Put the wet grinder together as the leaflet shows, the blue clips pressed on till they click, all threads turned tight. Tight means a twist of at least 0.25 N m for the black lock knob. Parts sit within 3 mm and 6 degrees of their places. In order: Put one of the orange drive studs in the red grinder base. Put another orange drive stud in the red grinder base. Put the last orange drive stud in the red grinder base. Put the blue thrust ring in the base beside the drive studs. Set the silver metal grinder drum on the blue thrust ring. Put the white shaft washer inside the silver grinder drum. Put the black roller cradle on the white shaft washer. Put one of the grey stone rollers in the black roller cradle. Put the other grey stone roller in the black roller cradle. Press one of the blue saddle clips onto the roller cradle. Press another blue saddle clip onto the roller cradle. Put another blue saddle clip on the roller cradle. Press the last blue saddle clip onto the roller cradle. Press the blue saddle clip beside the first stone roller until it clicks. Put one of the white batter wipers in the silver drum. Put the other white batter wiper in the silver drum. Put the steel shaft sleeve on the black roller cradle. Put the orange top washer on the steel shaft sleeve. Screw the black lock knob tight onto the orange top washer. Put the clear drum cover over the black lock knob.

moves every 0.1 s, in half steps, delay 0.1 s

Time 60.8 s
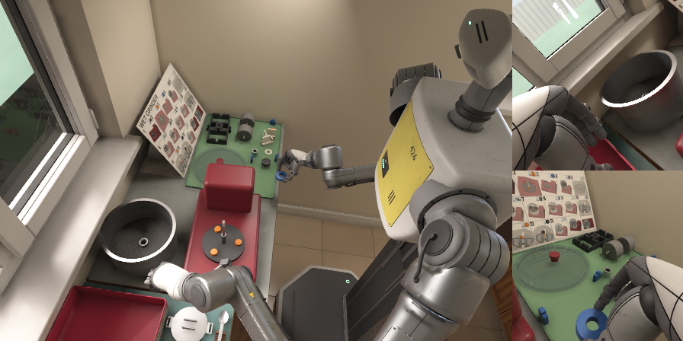C549 R547739454462591485462499593023t514523634i516576635m507548571r489544563e662705451 L463723338484598508588518456030t515473634i525426635m507426636r489426632e557686262

R474426399499476502500t501519496m500501498e440532472
R465432397498474499500t501519496r500502499e413536487
R455440397498474499500t501519496m500501499e390538496
R446446398499474502500t501519496e383536480
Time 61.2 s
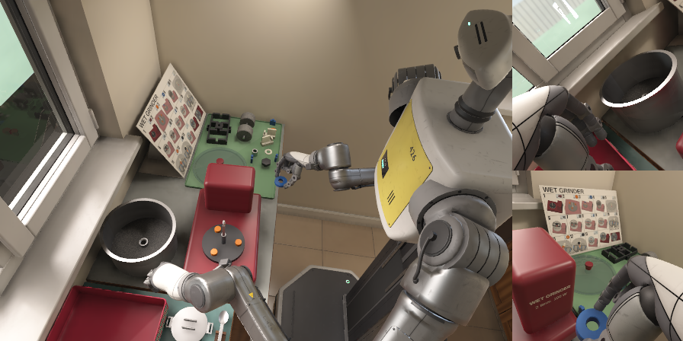C549 R542723433465591479447499585023t514523634i516576635m507548568r489546561e650711447 L463723338484598508588518456030t515473634i525426635m507426636r489426632e556686262

R438454399499474502500t501519496e380530457
R432458399498474499500t501519496e379522446
R424466403498474499500t501519496e379512449
R418474408499474502500t501519496e384502455
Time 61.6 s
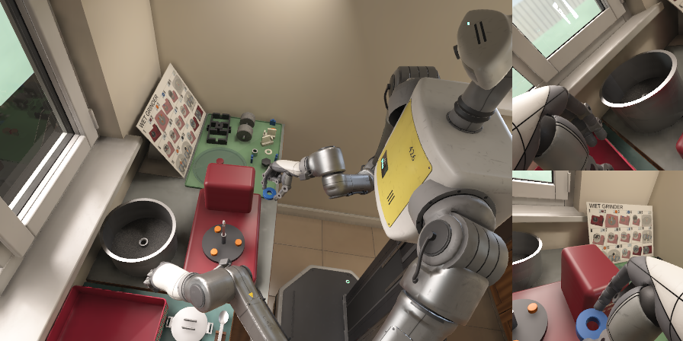C549 R529713412470591473433499574023t514523634i516576635m507549568r489547560e626717439 L463723338484598508588518456030t515473634i525426635m507426636r489426632e556686262

R407482417499476502500t501519496e388496464
R403492429499476502500t501519496e390490478
R401504448499480502500t501519496e387484522
R409514470499484502500t501519496e389478562
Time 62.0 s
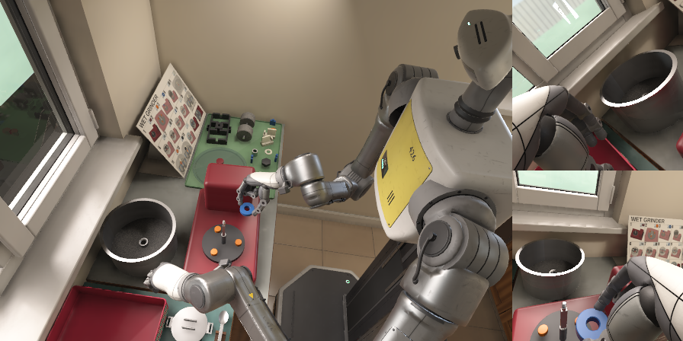C549 R510710393475592468421500561023t514523634i516576635m507549568r489547560e603717432 L463723338484598508588518456030t515473634i525426635m507426636r489426632e557686262

R435524491497490500500t501519496e419478571
R466530504t500519496e458486559
R489520504t500519496e484492536
Rt500516497i503485497
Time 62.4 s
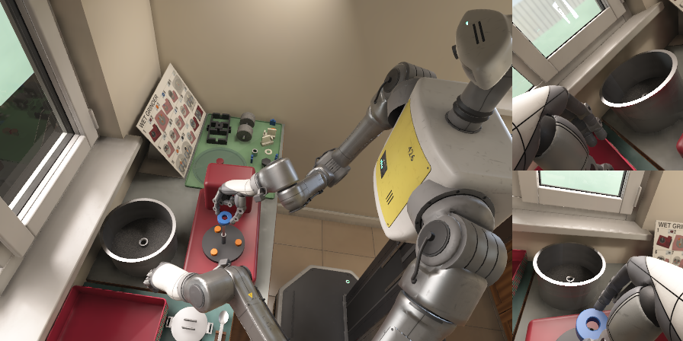C549 R496714389478591466416500554023t514523634i516576635m507549568r489547560e586713443 L463723338484598508588517456030t515473634i525426635m507426636r489426632e557686262

Rt499510498i501491498
Rt499508499i501493499
Rt499508499
Rt499508499
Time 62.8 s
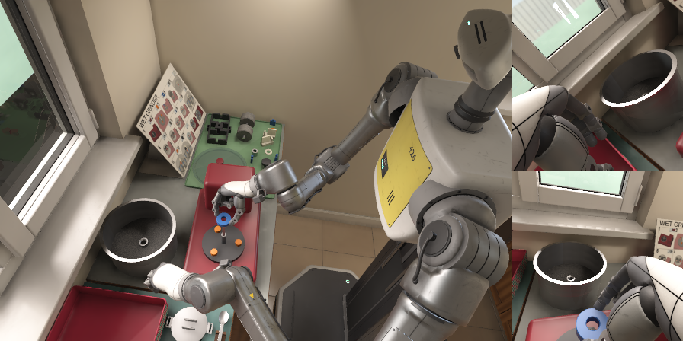C549 R496715388478591466416500554024t514522634i516576635m507549568r489547560e585713445 L463723337484598508588518456030t515473634i525426635m507426636r489426632e557686262

R503498505t499508499
Rt499508498
Rt499508498
Rt499508498
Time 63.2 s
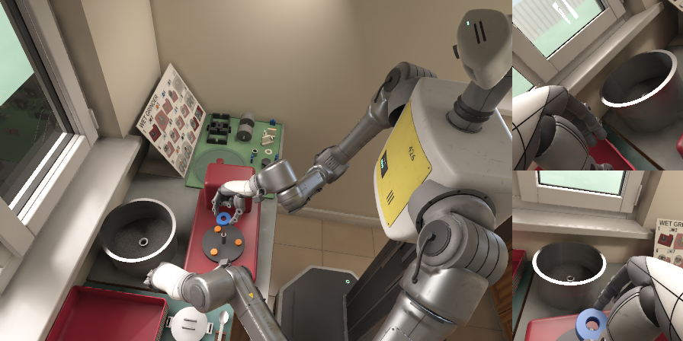C549 R496715389478591465416500554024t514522634i517576635m507549568r489547560e585713445 L463723338484598508588518456030t515473634i525426635m507426636r489426632e557686262

R502498501t499508499
Rt499508499
R503506503t499508499e494498511
R505520504502500501500t499508499e492496529
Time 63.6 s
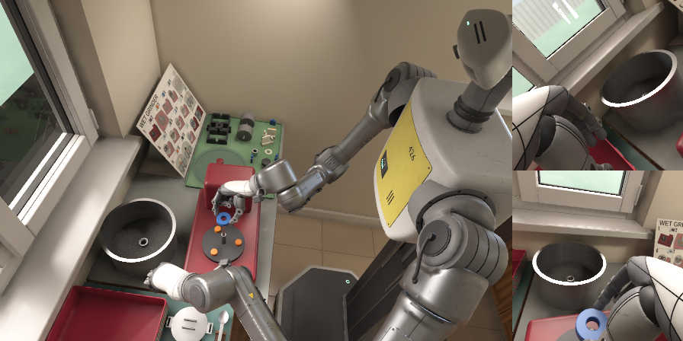C549 R496715389478591465416500554024t514522634i517576635m507549568r489547560e585713445 L463723338484598508588518456030t515473634i525426635m507426636r489426632e557686262

R505532504t499508499e489492542
R503538503t499508499e494492536
R503540503t499508499e505496522
R503540503t499508499e511502512
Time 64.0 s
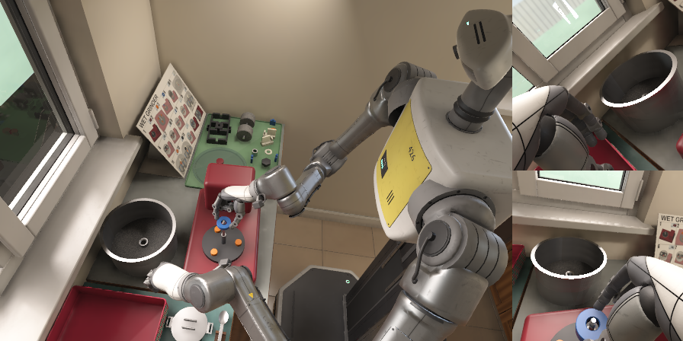C549 R496723389477591466416499555024t514522634i517576635m507549568r489547560e584712452 L463723338484598508588518456030t515473634i525426635m507426636r489426632e557686262

R503540503t499508498e513504506
R502540501t499508498e513504506
R502538501t499508498e512502504
R503536503t499508499e510502503
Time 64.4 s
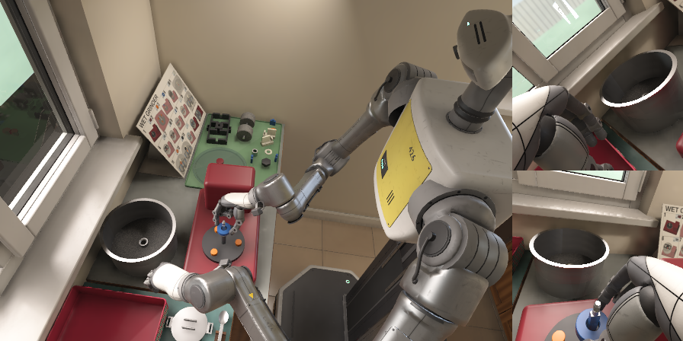C549 R496731389477591466416499554024t514522634i517576635m507549568r489547560e587712454 L463723338484598508588518456030t515473634i525426635m507426636r489426632e557686262

R503526503t499508499
Rt499508499
Rt499508499
Rt499508499
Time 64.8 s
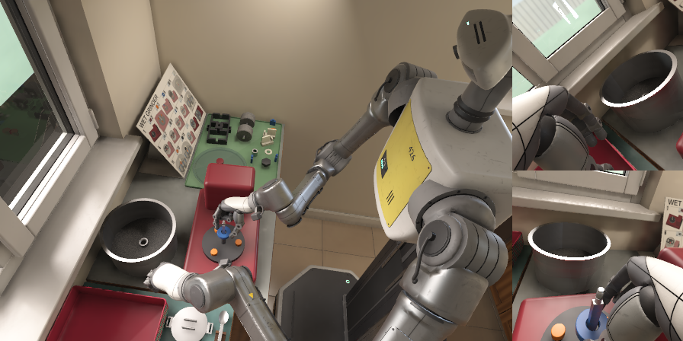C549 R496736389477591466416499554024t514522634i517576635m507549568r489547560e589713454 L463723338484598508588518456030t515473634i525426635m507426636r489426632e557686262

Rt499508499
Rt500508499
Rt500508499
R503498500t500508499
Rt500508499
Rt500508498
Rt500508498
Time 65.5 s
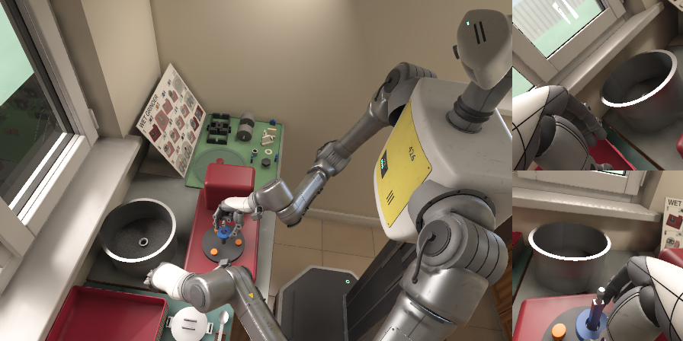C549 R496736389477591466416499554024t514522634i517576635m507549568r489547560e589713454 L463723338484598508588518456030t515473634i525426635m507426636r489426632e557686262

Rt500508499
R502500501t500508499
R502512501t500508499
R503524503t500508499
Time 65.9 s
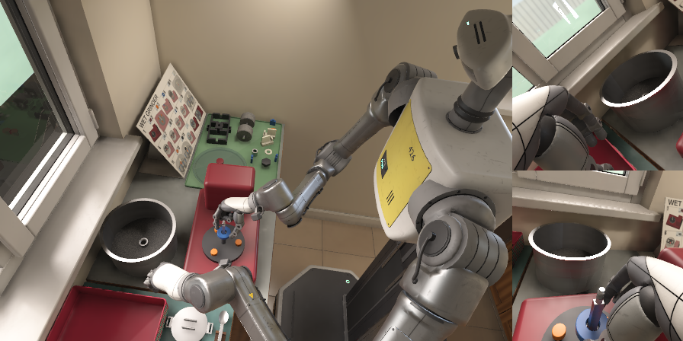C549 R496736389477591466416499554024t514522634i517576635m507549568r489547560e589713454 L463723338484598508588518456030t515473634i525426635m507426636r489426632e557686262

R503532503t500508499
R503536503t500508499
R503538503t500508499e505500504
R502536501t500508499e502500504
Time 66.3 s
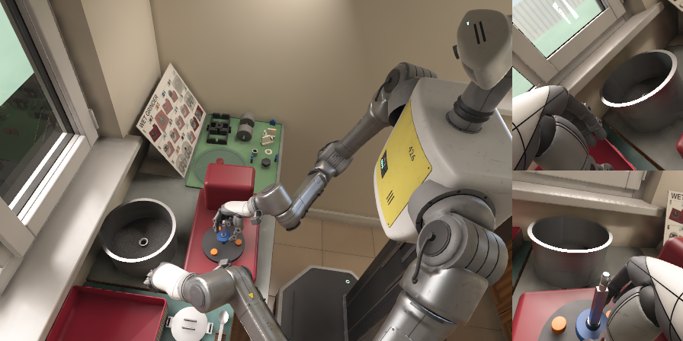C549 R496742389477591466416499554024t514522634i517577635m507549568r489547560e591713454 L463723338484598508588518456030t515473634i525426635m507426636r489426632e557686262

R502534501t500507498
R503528503t500508498
R503516503t500508498
Rt500507499
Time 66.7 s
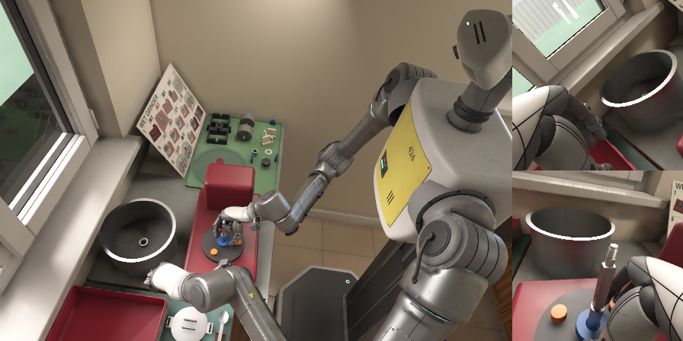C549 R496750389477591466416499555024t514522634i517577635m507549568r489547560e592713454 L463723338484598508588518456030t515473634i525426635m507426636r489426632e557686262

Rt500508499i501491498
Rt500510499i501489498
Rt500509499i501491498
Rt500503500i500497500
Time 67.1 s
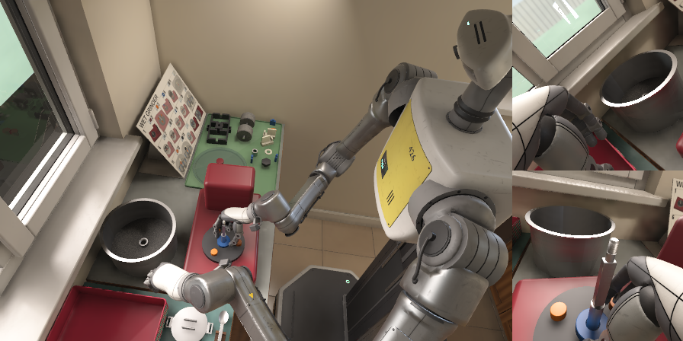C549 R496750389477591466416499555024t514523634i517577635m507549568r489547560e592714454 L463723338484598508588518456030t515473634i525426635m507426636r489426632e557686262

Rt500499500i500501500
hold
R502498501t500498500i500501500
R502484501
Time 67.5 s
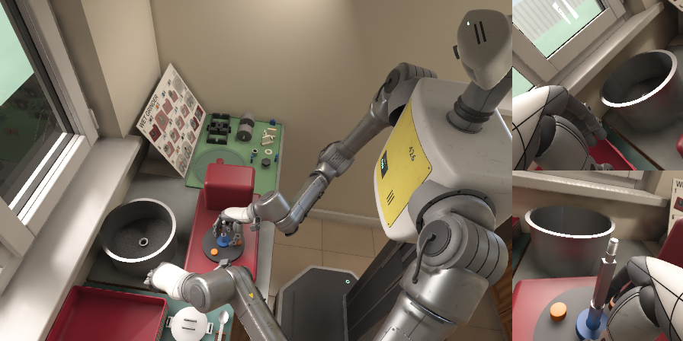C549 R496750389477591466416499555025t514522634i517579636m507549568r489547560e592714454 L463723338484598508588518456030t515473634i525426635m507426636r489426632e557686262

R502464501t499496500i500503500
R502440501t499494500i500507500m500499504r500499503e485494503
R502422501t499495500m500498507r500499506e478494502
R502408501t500498500m500498508r500499506e471492497
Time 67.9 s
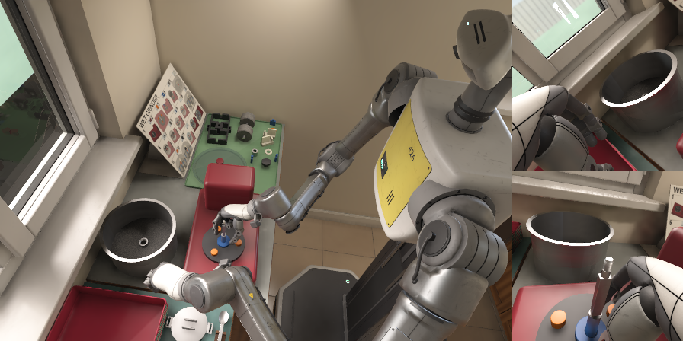C549 R496744389477591466416499555031t513518634i516582636m507548568r489546561e591713454 L463723338484598508588518456030t515473634i525426635m507426636r489426632e557686262

R503402500m500500507r500499506e466492491
R503408500m500500505r500498504e465492490
R502426501m500500503r500498504e469492488
R502456501m500500502e479494491
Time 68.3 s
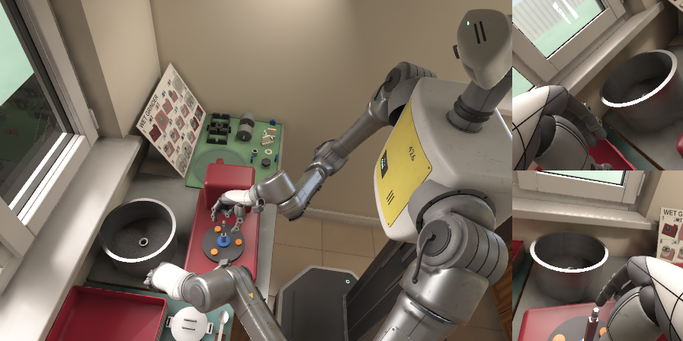C549 R496725389477591466416499554034t513516634i516586636m507547578r489544569e585712453 L463723338484598508588518456030t515473634i525426635m507426636r489426632e557686262

hold
R503496503
R502498501
hold
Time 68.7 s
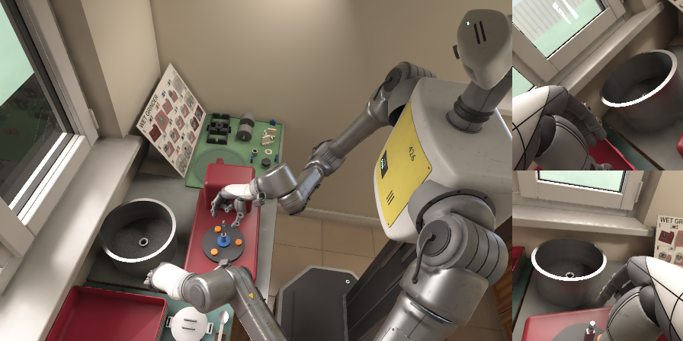C549 R496719389477591466416499554034t513516634i516586636m507547580r489543571e583711452 L463723338484598508588518456030t515473634i525426635m507426636r489426632e557686262

Lt499504501i499494501m499504497r500501499
Lt497515502i497482503m499518485r499513492
Lt496528501i496470501m499527464r499526475
R503498503 Lt495531498i495472498m500519459r500528454
